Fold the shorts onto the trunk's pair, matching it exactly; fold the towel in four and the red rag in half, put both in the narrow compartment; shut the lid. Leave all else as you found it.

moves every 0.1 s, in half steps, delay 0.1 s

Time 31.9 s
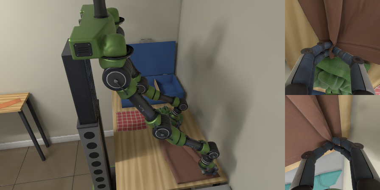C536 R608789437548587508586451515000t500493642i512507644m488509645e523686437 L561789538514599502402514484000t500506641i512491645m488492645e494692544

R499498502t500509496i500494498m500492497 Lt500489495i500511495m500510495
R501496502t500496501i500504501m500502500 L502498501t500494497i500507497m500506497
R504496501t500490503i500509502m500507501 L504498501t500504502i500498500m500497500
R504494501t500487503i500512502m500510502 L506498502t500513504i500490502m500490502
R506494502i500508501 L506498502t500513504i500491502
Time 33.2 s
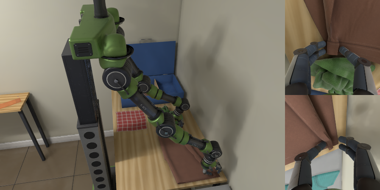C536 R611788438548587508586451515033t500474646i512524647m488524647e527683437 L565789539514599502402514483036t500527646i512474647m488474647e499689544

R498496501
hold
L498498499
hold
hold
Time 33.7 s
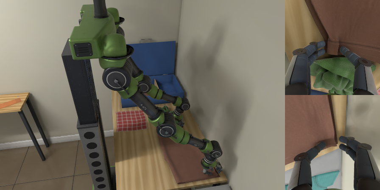C536 R612788438548587508586451515034t500474646i512525647m488525647e528682437 L565789539514599502402514483038t500528646i512473647m488473647e499689544

hold
R496496499 L498498499
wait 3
R496490501499502502500i500501500m500501500 L498492499500498500500t500501500i500499500m500499500
R494484500t500499500 L497486497501496498500i500498500
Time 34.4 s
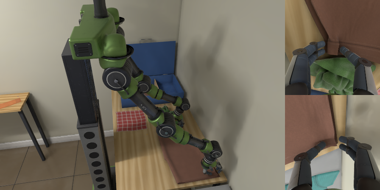C536 R612788438548587508586451515034t500474646i512525647m488525647e527683437 L566789538514599502402514484038t500528646i512473647m488473647e499689544

R491476502500506500500i500501500 L497478497501494496500t500501500
R489468503500508500500t500498500i500502500m500502500 L495470495502492494500t500502500m500498500
R484460504500512500500 L494464492502488492500
R484456504500514500500t500498500i500502500 L494458490502486492500i500499500
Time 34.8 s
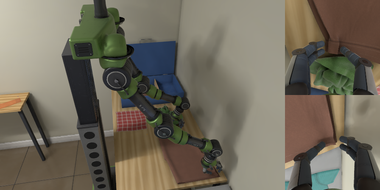C536 R611785438548588507587452513037t500473646i512526647m488526647e524685437 L566786538515599503403516481041t500529646i512471647m488472647e496691544

R484460504500516500500t500499500 L494460490502484492500
R486464505500518500500t500499500i500501500m500502500 L495462488502482494500t500501500i500498500m500499500
R487468509502520501500i500501500 L494468484499480496500
R487472511504522501500t500498500i500502500 L492472477499478498500t500502500m500498500
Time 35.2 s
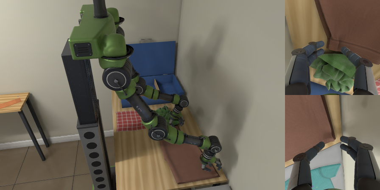C536 R609778439548588502588452504040t500471646i512528647m488528647e516690438 L565780536519598506406520472043t500531646i512470647m488470647e488694544

R485476517507524504500 L489474470496474499500
R484478521511528507500m500501500 L487474462494470500500i500499500
R485478527514532508500i500501500 L483474454492466500500
R484478531518534511500t500499500i500501500m500502500 L483474446490464499500t500501500i500498500m500499500
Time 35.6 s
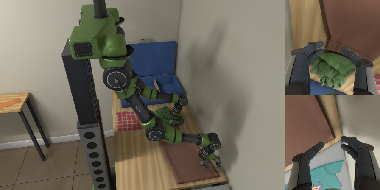C536 R607775441547589499588454493043t500469646i512530647m488529647e514691438 L564776532519598507410520461046t500532646i512469647m488469647e486695543

R482480537520538511500i500501500 L481474439490460499500
R482480539523540514500t500498500i500502500 L478476434487458501500t500502500m500498500
R482482543523542514500 L477478430487454501500
R482484543525542517500t500498500i500502500m500502500 L476480427487454501500i500499500
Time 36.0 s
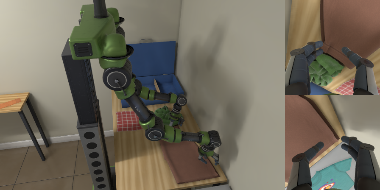C536 R605772446541591499587461470045t500468646i512531647m488531647e513691439 L561772523518598506421518442048t500533646i512468647m488468647e481696543

R484484545523542516500 L476480425487454501500
R484484545523542516500t500498500i500502500 L476482425487454501500t500501500i500498500m500498500
R484486545519540515500t500499500i500501500 L476484427489456501500
R486488544517540515500t500499500i500502500m500502500 L477488430489458501500t500502500
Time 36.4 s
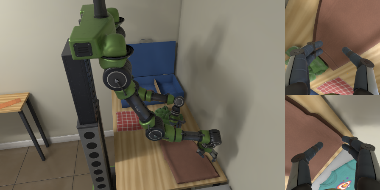C536 R602770453533594502580473447049t500466646i512532647m488532647e514691439 L558769511516599504438513423050t500534646i512467647m488467647e476698542

R487492542513538514500t500499500i500501500 L478490434491460502500
R490494539511536513500i500501500 L478494441491462502500
R492496537507532514500t500499500i500501500 L480494443493464502500
R492498537505532514500t500499500 L479498445495466505500i500499500m500499500
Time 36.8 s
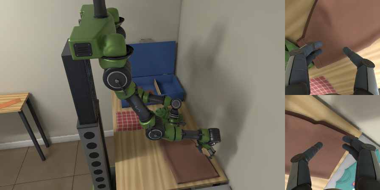C536 R600769460525597503567485427051t500465646i512534647m488534647e514691440 L554767500514599503459508409053t500536646i512466647m488466647e472699541

R494498538503532513500 L481500445497468505500
R494498540503532513500t500499500i500501500m500501500 L481502445496468507500
R494500540502532515500 L479502445496468507500
R493500542502532515500t500499500i500501500m500502500 L479502445494466507500t500501500i500499500m500499500
